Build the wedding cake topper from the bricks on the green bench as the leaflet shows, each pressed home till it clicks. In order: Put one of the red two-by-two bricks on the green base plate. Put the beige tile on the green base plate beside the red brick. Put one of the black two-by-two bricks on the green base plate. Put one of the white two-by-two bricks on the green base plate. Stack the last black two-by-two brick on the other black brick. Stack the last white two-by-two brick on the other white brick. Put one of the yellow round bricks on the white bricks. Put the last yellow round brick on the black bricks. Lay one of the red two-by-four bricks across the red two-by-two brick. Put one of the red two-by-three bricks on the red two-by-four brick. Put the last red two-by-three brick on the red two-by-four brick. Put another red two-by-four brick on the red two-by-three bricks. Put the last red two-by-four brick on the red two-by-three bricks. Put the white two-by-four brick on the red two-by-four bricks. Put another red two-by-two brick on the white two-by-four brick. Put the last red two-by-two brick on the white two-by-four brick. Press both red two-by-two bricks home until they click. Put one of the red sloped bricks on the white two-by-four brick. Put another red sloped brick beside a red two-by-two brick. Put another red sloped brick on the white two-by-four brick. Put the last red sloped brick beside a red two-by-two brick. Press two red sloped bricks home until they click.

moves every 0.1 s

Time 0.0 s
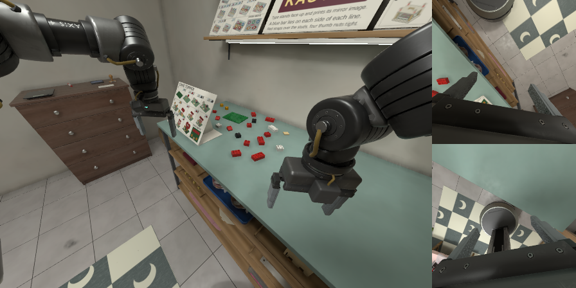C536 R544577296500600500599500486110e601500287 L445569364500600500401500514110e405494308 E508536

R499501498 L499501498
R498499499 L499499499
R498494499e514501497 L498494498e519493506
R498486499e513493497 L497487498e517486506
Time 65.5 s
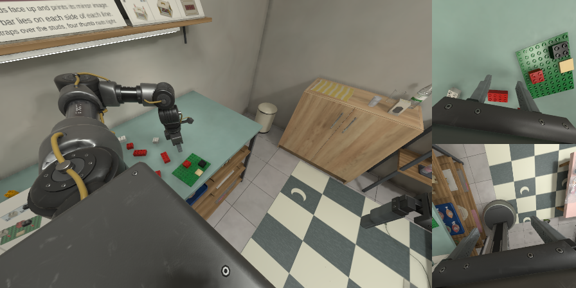C547 R581573260500600500577500436110e632500215 L450640377499600509544509411052e400552349 E540547

L444497531506449495500
L443497531506448494500
L443497531506448493500
L446498530506450492500e482503480
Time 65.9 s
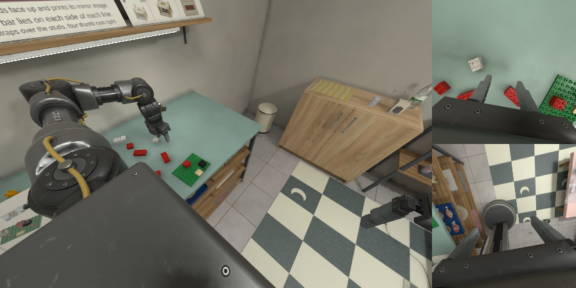C547 R581573260500600500577500436110e632500215 L427639390499599515592507462052e388552338 E540547

L455503526505459493500e490504487
L466508521504468495500e497504495
L481513513503481497500e503503502
L493515506502491499500e504502505
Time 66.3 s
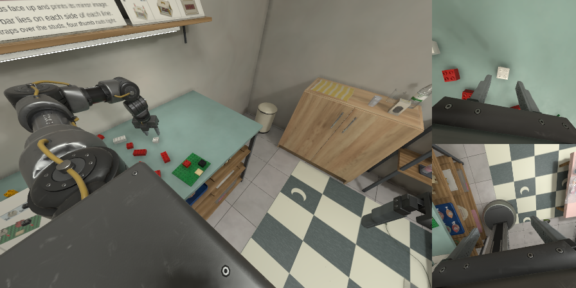C547 R582572260500600500577500436110e632499215 L411641399498598520600500508052e385553334 E540547

L500510501e506502505
Le504502505
L503500499500500500500
L503500498
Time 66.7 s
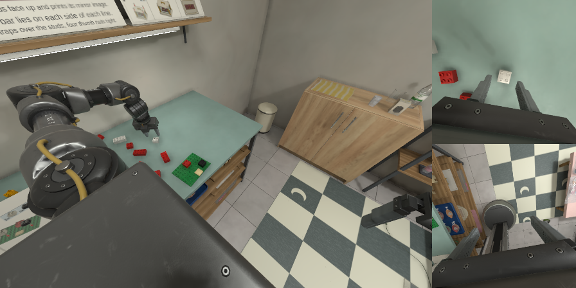C547 R581572260500600500577500436110e632499215 L410644400498598521599500510052e385553335 E540547

hold
L503504498
L503511499500499500500
L503518500
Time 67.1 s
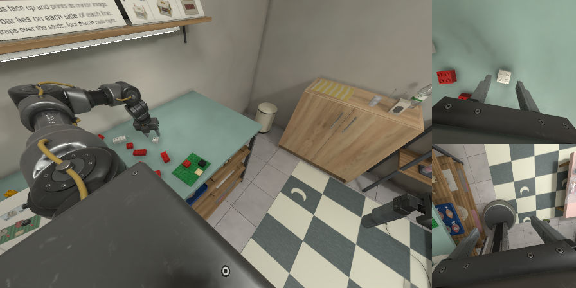C547 R581572260500600500577500436110e632499215 L411645400498598521599500510052e386553335 E540547

L502523501
L501521500
L502517499
L502510499
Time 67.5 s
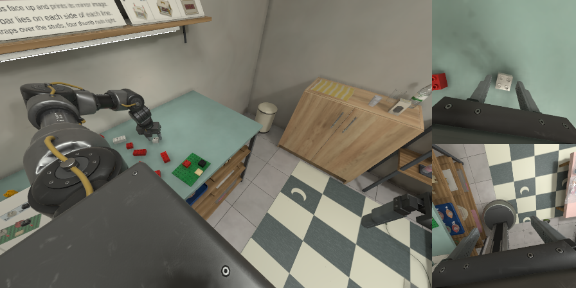C547 R581572260500600500577500436110e632499214 L411653401497598521599500511052e388554338 E540547

L502506498
hold
hold
hold
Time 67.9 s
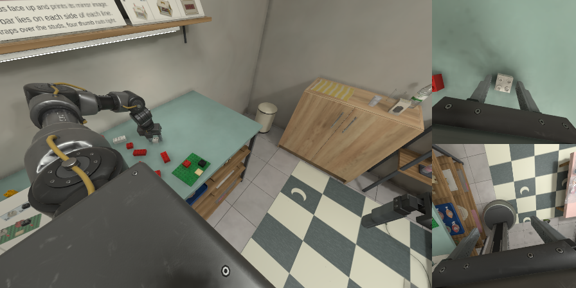C547 R581572260500600500577500436110e632499214 L411655401498598521599500511052e388554338 E540547

L501500498499499500460
L502500498499499500460
L502500499500500500460
L502500499500500500464
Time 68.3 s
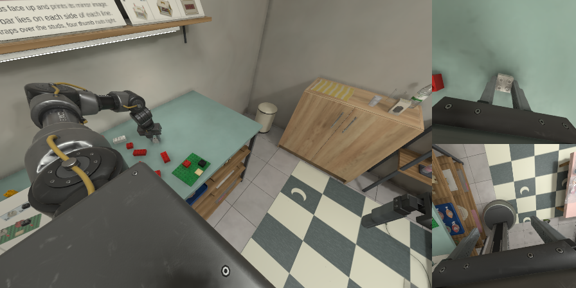C547 R581572260500600500577500436110e632499214 L411655401498598521599500511031e389554339 E540547

L501500498
hold
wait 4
L503491497
L506481497500501500500
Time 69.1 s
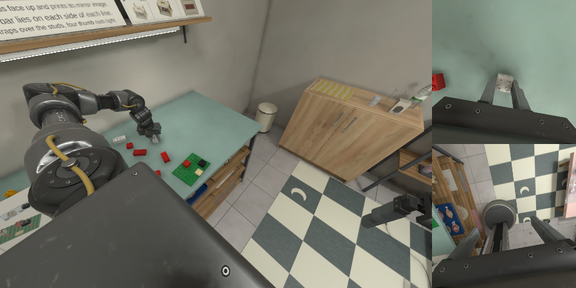C547 R581572260500600500577500436110e632499214 L411653401498598521599500511030e388554338 E540547

L520468496500503500500
L537463495499506500500
L556472498499509500500
L568487500498511500500
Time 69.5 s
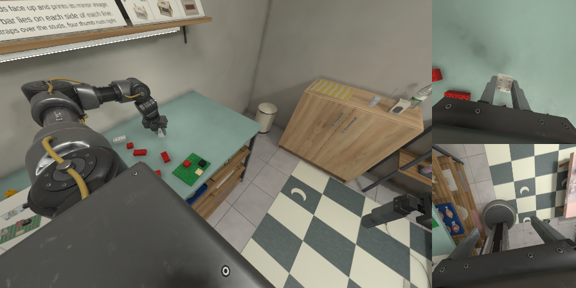C547 R582572260500600500577500436110e632499215 L426641401500598521600500502030e390553340 E540547

Re488493520 L573498501498512500500e538496534
L574500500499512500500
L573499501500512500500
L572500498499512500500
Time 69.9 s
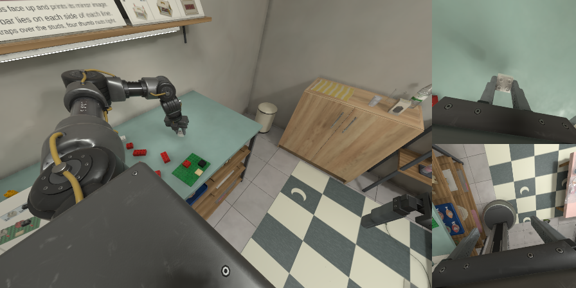C547 R581572260500600500577500436110e632500215 L455641402503598520599500485030e406551353 E540547

L572499500499512500500
L572499500500512500500
L572499501500512500500
L572499500500513499500e549500517
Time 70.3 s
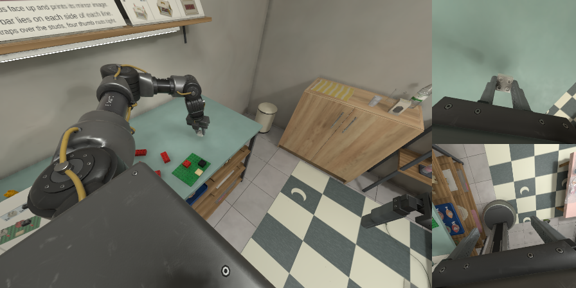C547 R581572260500600500577500436110e632500215 L482641402506598518595500469030e427551363 E540547

L571498500500513499500e550498513
L571498500501512500500
L571498501501512500500
L570499501501512500500
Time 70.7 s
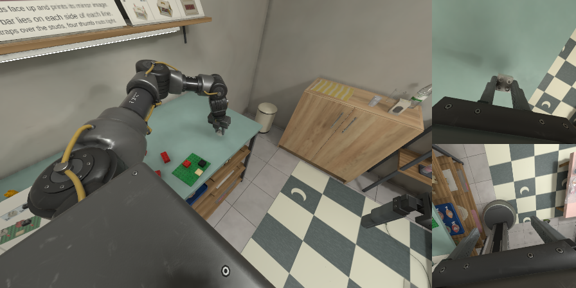C547 R581572260500600500577500436110e632500215 L510640403509598517588500453030e452549368 E540547

L560499500501510499500
L548500500501508499500
L534500499501506499500
L523500499500504500500
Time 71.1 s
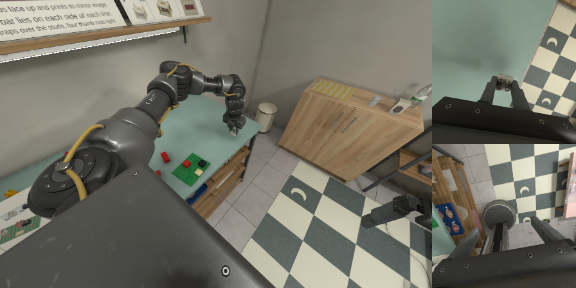C547 R581572260500600500577500436110e632500215 L528640403511598517583500444030e470550367 E540547

L511500499
hold
hold
hold
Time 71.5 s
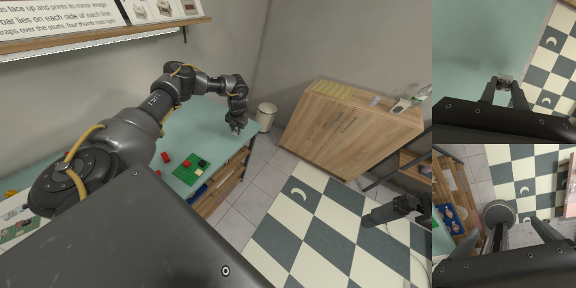C547 R581572260500600500577500436110e632500215 L530639404511598517583500444030e473550366 E540547

hold
hold
B495500499
B485500498
B473500496
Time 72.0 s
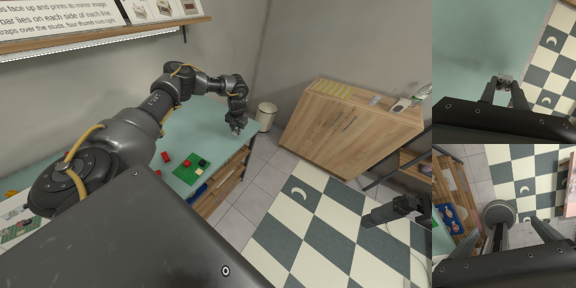C548 R581573260500600500577500436110e631499214 L529640403511598516583500444030e472550365 E540547

B462500494
B453500492
B444501490
B439501489
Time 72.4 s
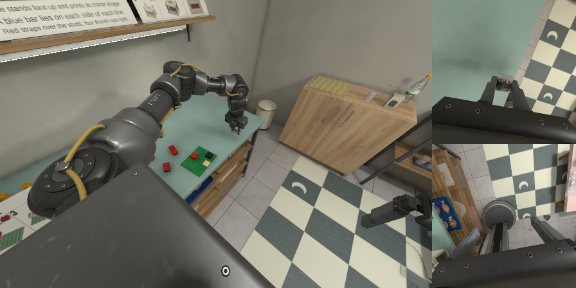C547 R581572260500600500577500436110e632500215 L529640404511598517583500444030e472550366 E540547

B434501489
B429501490
L500500499 B427501489
B429501490
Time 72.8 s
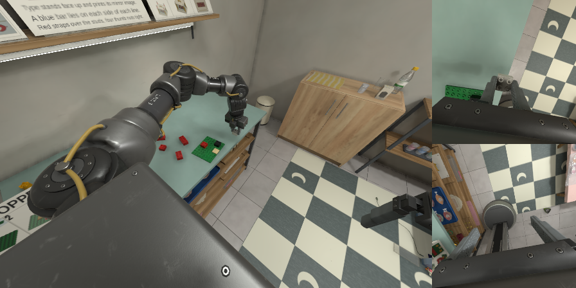C547 R581572260500600500577500436110e629500211 L529640403511598517583500444030e470550363 E540547

B433500490
B437500490
L502503501500500500500 B442500490
B450500491
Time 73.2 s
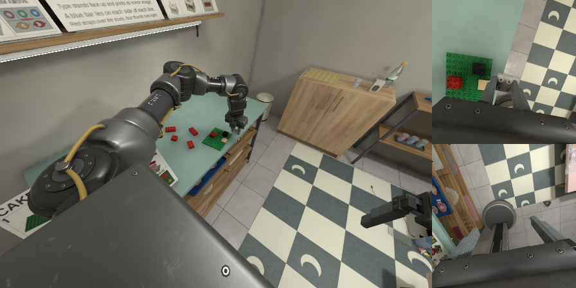C547 R581572260500600500577500436110e632500215 L530639404512598517583500444030e472550367 E540547

B459500493
B469500495
B480500497
B491500498
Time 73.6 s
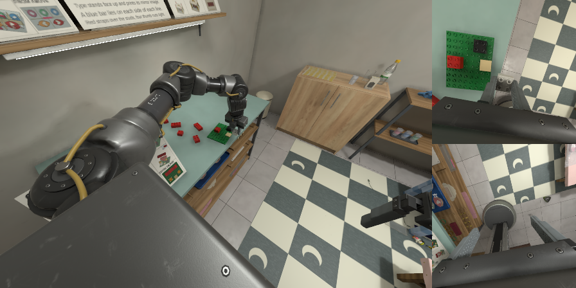C547 R581572260500600500577500436110e632500215 L530639404512598517583500444030e472551367 E540547

hold
hold
hold
hold
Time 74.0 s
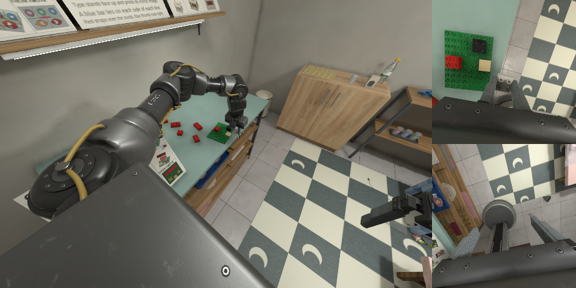C547 R581572260500600500577500436110e632499215 L529640404512598517583500444030e472550366 E540547

hold
R501501498 L490501500500498500500
L479504503500497500500
L464506505500495500500
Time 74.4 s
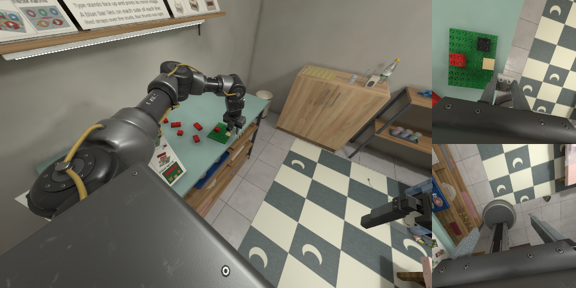C547 R581572260500600500577500436110e632499215 L525640404511598517584500445030e468551367 E540547

R500501500 L457508506500493500500
L465514504500494500500
L480521503
L495522501500499501500
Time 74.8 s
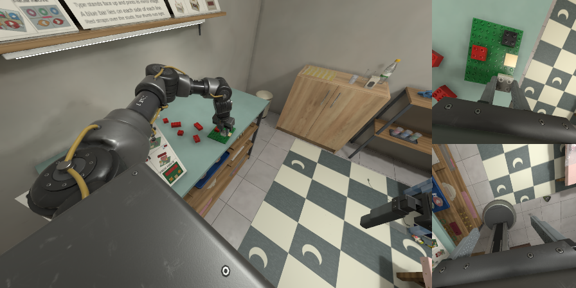C547 R581572260500600500577500436110e633500215 L513645407511598518587500451030e458553368 E540547

L500517500
L502509499
hold
hold
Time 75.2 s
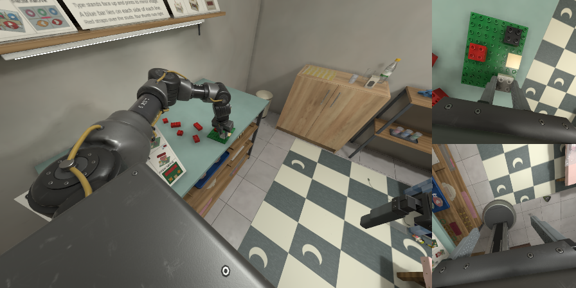C547 R581572260500600500577500436110e632500215 L512649407510598518588500452030e458556368 E540547

hold
hold
hold
hold
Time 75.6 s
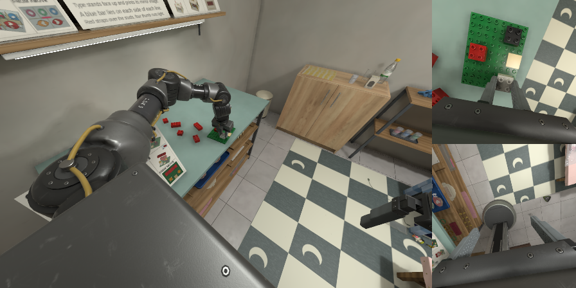C547 R581572260500600500577500436110e632500215 L512649407510598518588500452030e458556368 E540547

L501500499
hold
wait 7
L500504499
L498508499
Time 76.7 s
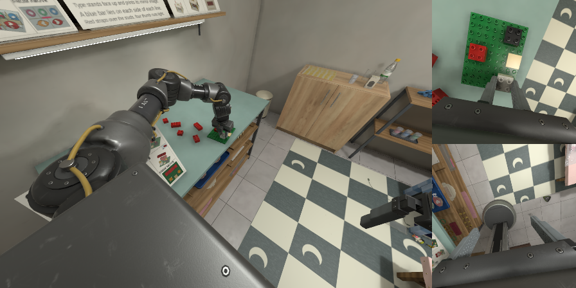C547 R581572260500600500577500436110e632500215 L512649407510598518588500452030e458556368 E540547

L498509499
L499507500
L501505499
L501505499
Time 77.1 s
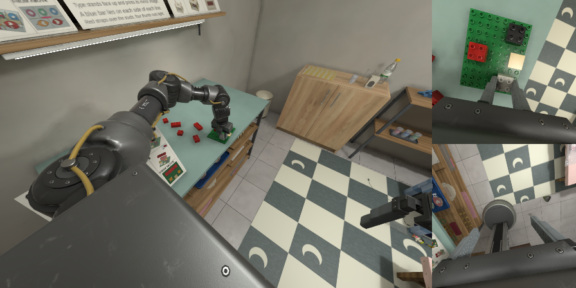C547 R581572260500600500577500436110e632500215 L511652407510598518588500452030e458558368 E540547

L501506498
L500508499
L500510499499500501500
L499511499
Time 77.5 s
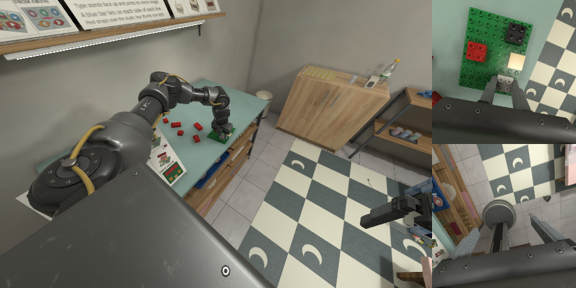C547 R581572260500600500577500436110e632500216 L512654408510598518588500452030e459559368 E540547

L499511499
hold
hold
L500505499500500500500
L501501499500500500510
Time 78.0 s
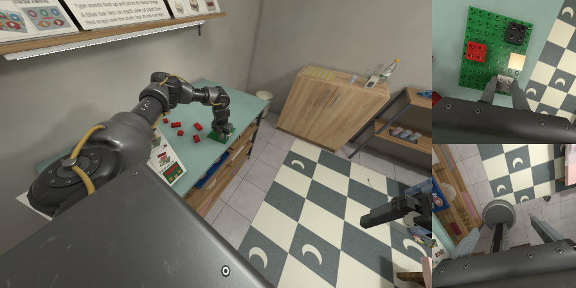C547 R581572260500600500577500436110e632500216 L511654408510598518588500452030e459559368 E540547

hold
hold
L501500498
L501498498
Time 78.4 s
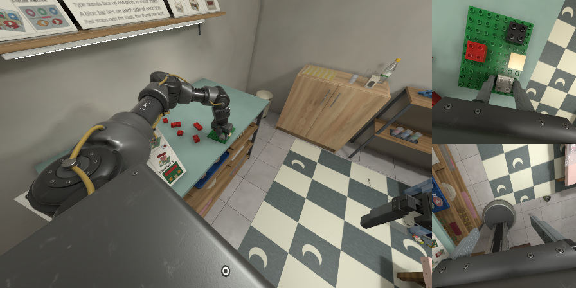C547 R581572260500600500577500436110e632499215 L511654407510598518588500452040e459559368 E540547

L500490498
L495482498500500500512
L480471499501498500500
L460468501501496500500
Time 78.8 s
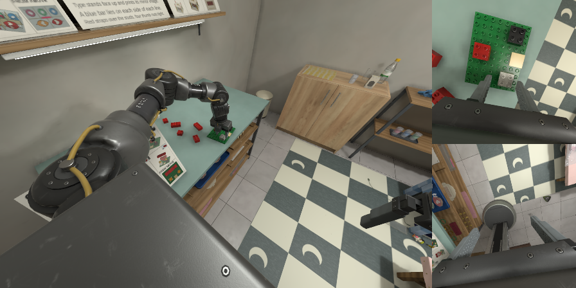C547 R581572260500600500577500436110e632500215 L508647407509598519588501452052e454555368 E540547

L444475504502495500500
L436489506502494500500e437493490
L432498507502494500500
L433500507501494500500
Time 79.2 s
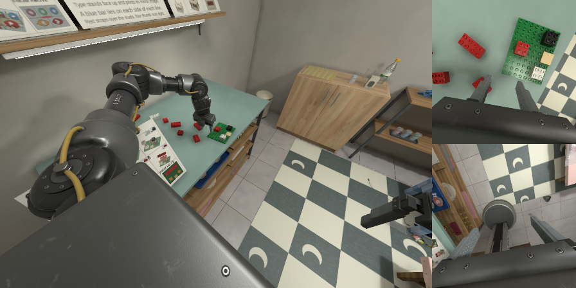C547 R581572260500600500577500436110e632499215 L484640410509597523591501459052e432550365 E540547

L434499507501494500500
L433499507502494500500
L432498507503494499500
L431499507503494499500
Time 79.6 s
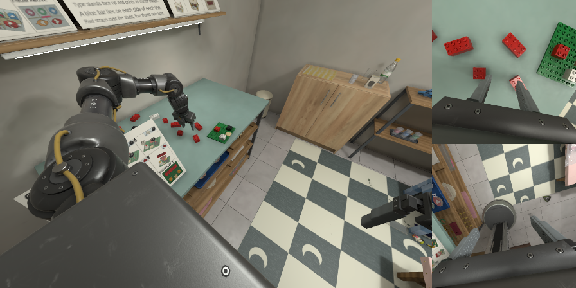C547 R581572260500600500577500436110e632499215 L457639413507596526594502467052e411551356 E540547

L432499507502493500500
L433499507502493500500
L434498507502494500500
L432498507502494499500
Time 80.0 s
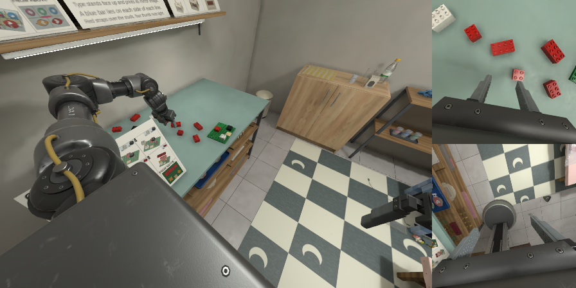C547 R581572260500600500577500436110e632499215 L433639416506596529597502474052e396552346 E540547

L433498507502494499500
L433499506503494499500
L435499506503494499500
L434498506503493499500
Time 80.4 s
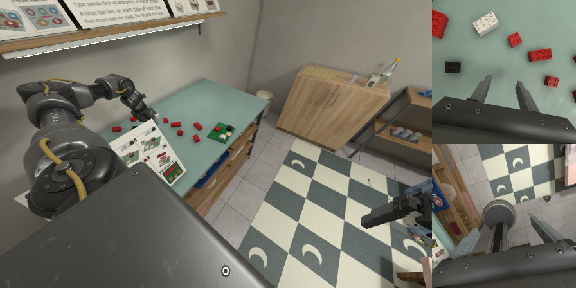C547 R581572260500600500577500436110e632499215 L403638420505594533599501483052e387553338 E540547

L435498505502493499500
L438499505502494499500
L446504504502495499500
L459508504502495499500
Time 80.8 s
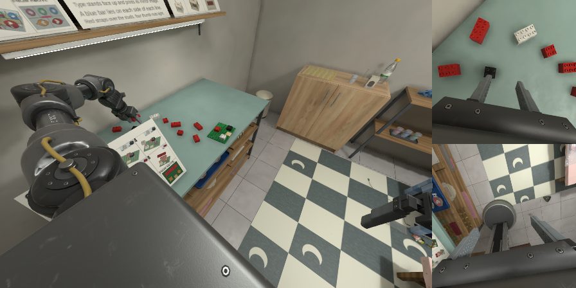C547 R581572260500600500577500436110e632499215 L377638423504593536600499491052e386553337 E540547

L477512503502497500500
L492512501
L501508498
hold
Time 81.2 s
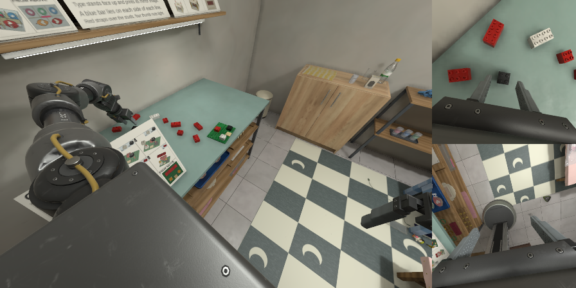C547 R581572260500600500577500436110e632499215 L370643425503593537600499493052e389554339 E540547

hold
hold
hold
hold
L503498498
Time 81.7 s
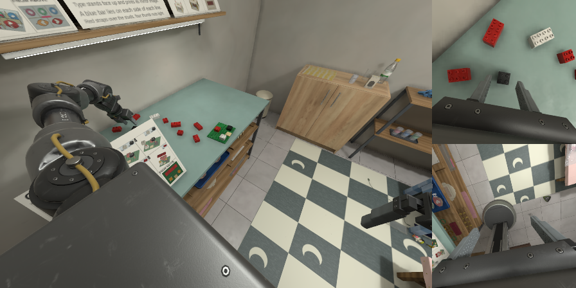C547 R581572260500600500577500436110e632499215 L370643425503593537600500493052e389554339 E540547

hold
hold
hold
L504506496500497500500
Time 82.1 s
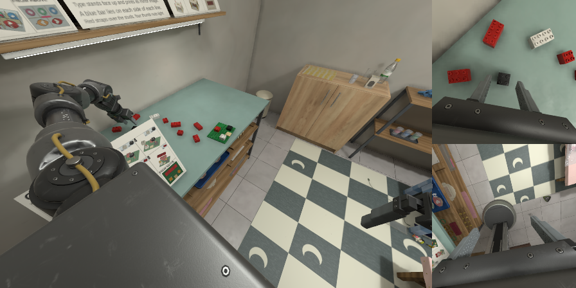C547 R581572260500600500577500436110e632499215 L370643426503593537600500493052e390555340 E540547

L504514498500495500500
L504519499
L504519500501498500500
L504516499
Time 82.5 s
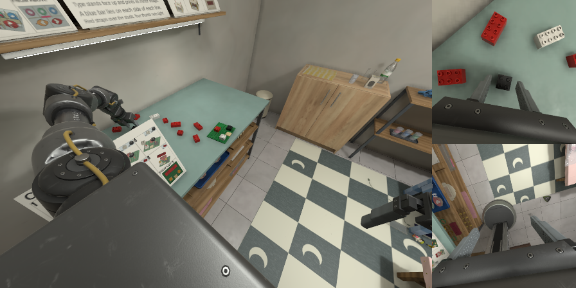C547 R581572260500600500577500436110e632499215 L370650427502593537600500496052e393557343 E540547

L504510498
L503504497
L504501497
hold
